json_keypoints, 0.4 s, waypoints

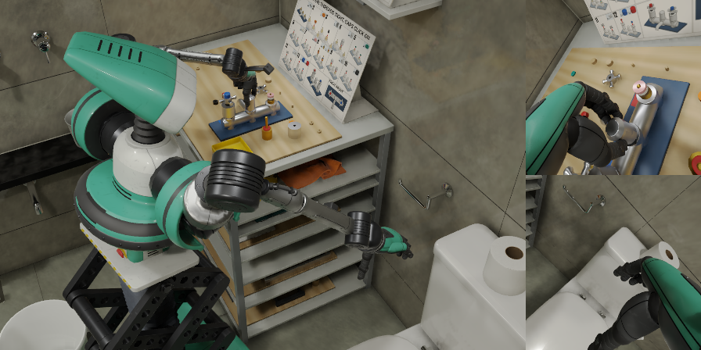R 362 -469 933, 0 0 -100, 100 0 0, 96, tips 15 -12 123, 21 106 124, 4 106 125, -13 107 122, -28 104 102. L 547 256 937, 0 -1 -100, -77 -63 0, 25, tips 14 -24 124, 24 -64 126, 6 -63 125, -10 -42 56, -22 -42 51. Base. Camera -407 -1040 2045, 45 59 -67, 77 -63 -4
{"right": {"points": [361.5, -468.5, 1052.7, 303.5, -468.5, 932.7, 419.5, -468.6, 932.7], "thumb": [14.9, -12.0, 123.1], "index": [21.1, 105.7, 124.2], "middle": [3.9, 106.3, 125.3], "ring": [-12.5, 106.7, 121.6], "little": [-28.2, 104.4, 102.2]}, "left": {"points": [546.3, 256.3, 1057.4, 529.3, 241.4, 937.5, 563.8, 269.6, 937.4], "thumb": [14.2, -24.3, 124.2], "index": [24.2, -64.4, 125.6], "middle": [5.6, -63.3, 124.6], "ring": [-10.4, -42.2, 55.8], "little": [-22.0, -41.8, 50.6]}, "base": [0.0, 0.0, 0.000]}

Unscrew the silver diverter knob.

{"right": {"points": [361.4, -468.4, 1052.7, 303.4, -468.3, 932.7, 419.4, -468.4, 932.7]}, "left": {"points": [546.9, 255.4, 1058.1, 535.5, 246.2, 938.1, 557.9, 265.6, 938.2], "thumb": [18.3, -38.3, 121.2], "index": [22.2, -54.4, 122.6], "middle": [5.6, -58.3, 122.6], "ring": [-10.4, -43.2, 55.8], "little": [-21.3, -41.0, 50.9]}, "base": [0.1, -0.2, 0.000]}
